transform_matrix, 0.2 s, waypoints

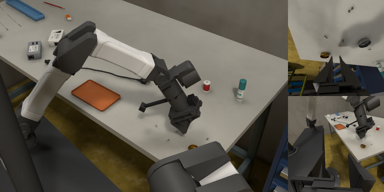R 235 -191 163, 15 92 -35, 95 -23 -20, 75. L 470 6 47, 29 -44 -85, 84 55 0, 21. Camera -142 -481 841, 51 57 -64, 73 -68 -2
right matrix: 0.270 0.951 0.152 0.235 0.302 -0.234 0.924 -0.191 0.914 -0.204 -0.350 0.163; gripper: 0.075
left matrix: -0.464 0.837 0.290 0.470 0.712 0.547 -0.439 0.006 -0.526 0.002 -0.850 0.047; gripper: 0.021

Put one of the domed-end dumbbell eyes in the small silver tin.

left matrix: -0.448 0.852 0.269 0.477 0.732 0.523 -0.437 0.034 -0.513 0.001 -0.858 0.039
